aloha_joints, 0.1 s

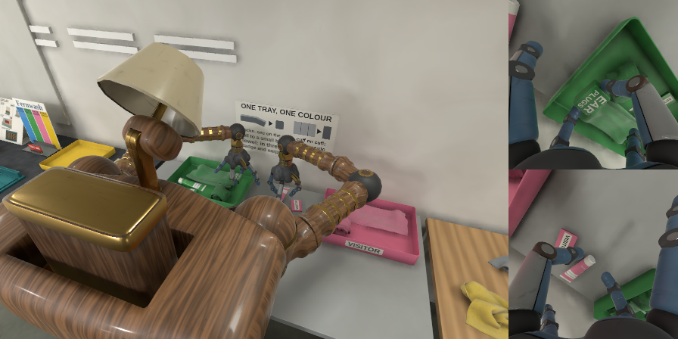R joints 34 89 -97 92 87 -81 -33, 741 -135 947, 4 0 -100, -3 100 0, 53, tips 0 -37 179, 145 0 159, 0 36 179, -143 0 160. L joints 29 86 -95 79 85 -85 51, 792 134 929, 2 3 -100, -100 2 -2, 55, tips 0 31 179, 116 0 177, 0 -43 181, -130 0 171. Torso joints 321. Base. Camera -347 -383 1908, 75 28 -60, 34 -94 -1
[0.498, 1.497, -1.666, 1.385, 1.477, -1.477, 0.882, 0.28, 0.000, 0.031, 0.179, 0.116, 0.000, 0.177, 0.000, -0.043, 0.181, -0.130, 0.000, 0.171, 0.602, 1.553, -1.698, 1.610, 1.514, -1.420, -0.581, 0.27, 0.000, -0.037, 0.179, 0.145, 0.000, 0.159, 0.000, 0.036, 0.179, -0.143, 0.000, 0.160, 0.321, 0.000, 0.000, 0.000]

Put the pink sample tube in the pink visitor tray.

[0.486, 1.494, -1.663, 1.352, 1.476, -1.477, 0.862, 0.20, 0.000, 0.022, 0.176, 0.116, 0.000, 0.177, 0.000, -0.030, 0.177, -0.132, 0.000, 0.170, 0.578, 1.545, -1.696, 1.570, 1.511, -1.420, -0.597, 0.27, 0.000, -0.037, 0.179, 0.146, 0.000, 0.158, 0.000, 0.036, 0.179, -0.147, 0.000, 0.157, 0.321, 0.000, 0.000, 0.000]
